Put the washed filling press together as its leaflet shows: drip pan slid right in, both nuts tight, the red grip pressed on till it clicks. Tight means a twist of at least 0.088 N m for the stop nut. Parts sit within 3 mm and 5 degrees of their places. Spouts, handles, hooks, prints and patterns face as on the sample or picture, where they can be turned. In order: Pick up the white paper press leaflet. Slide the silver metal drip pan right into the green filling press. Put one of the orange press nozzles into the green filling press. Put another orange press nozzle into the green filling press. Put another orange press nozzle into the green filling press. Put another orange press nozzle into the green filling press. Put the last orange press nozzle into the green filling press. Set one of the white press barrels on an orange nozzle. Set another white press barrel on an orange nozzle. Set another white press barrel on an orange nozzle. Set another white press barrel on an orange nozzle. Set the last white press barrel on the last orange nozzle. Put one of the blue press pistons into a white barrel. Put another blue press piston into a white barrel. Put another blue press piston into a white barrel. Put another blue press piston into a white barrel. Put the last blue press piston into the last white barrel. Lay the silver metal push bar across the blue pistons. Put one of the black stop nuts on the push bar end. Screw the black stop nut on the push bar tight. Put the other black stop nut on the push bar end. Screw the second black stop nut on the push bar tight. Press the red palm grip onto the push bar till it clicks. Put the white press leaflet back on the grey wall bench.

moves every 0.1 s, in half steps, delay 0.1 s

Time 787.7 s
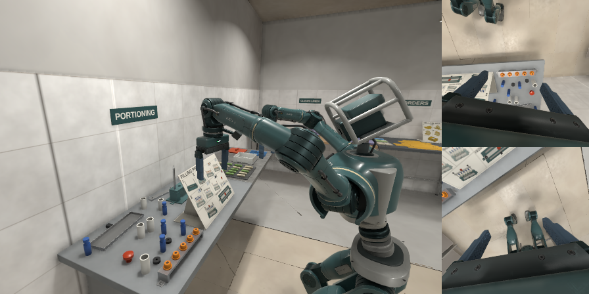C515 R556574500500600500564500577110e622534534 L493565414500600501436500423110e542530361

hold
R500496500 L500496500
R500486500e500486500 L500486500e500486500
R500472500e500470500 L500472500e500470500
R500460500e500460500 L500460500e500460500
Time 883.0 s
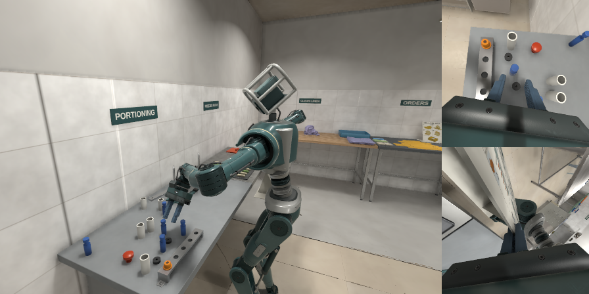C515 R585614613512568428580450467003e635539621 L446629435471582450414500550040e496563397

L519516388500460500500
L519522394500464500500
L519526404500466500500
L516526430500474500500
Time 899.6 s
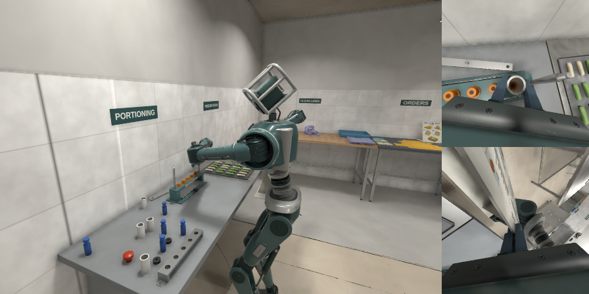C515 R585614613512568428580450467003e635539621 L453622594458582539568500573031e468574497

L500510502
L500512502
L500512500
L500512500
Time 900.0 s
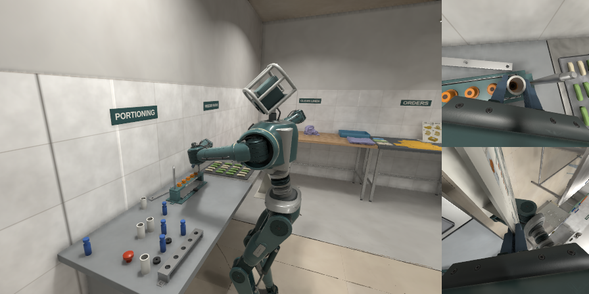C515 R585614613512568428580450467003e635539621 L453624594458582539568500573031e469574498

L500510500
L500510500
L500510500
L500512500
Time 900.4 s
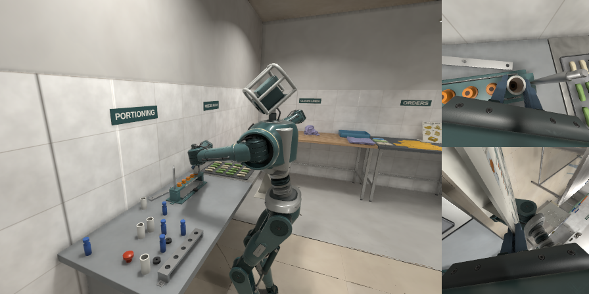C515 R585614613512568428580450467003e635539621 L453627594458582539568500573031e469576498

L500512500
L500510500
L500510500
L500514500
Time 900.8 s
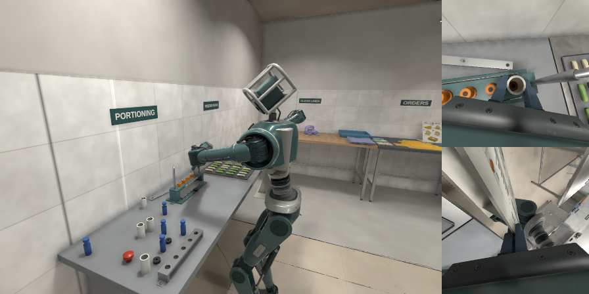C515 R585614613512568428580450467003e635539621 L453628594458582539568500573031e470577498

L500500500
hold
hold
hold
